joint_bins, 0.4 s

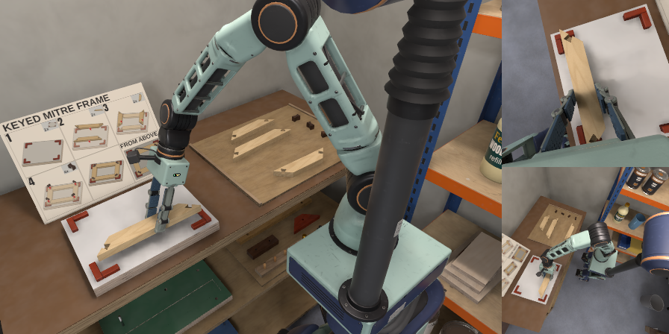R joints -43 25 -14 114 44 37 86, 404 335 88, 1 39 -92, 100 0 1, 44. Torso joints 357. Base. Camera -281 518 732, 65 -46 -60, -60 -80 -4

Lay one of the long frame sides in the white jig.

128 129 130 129 130 125 126 67 128 128 128 128
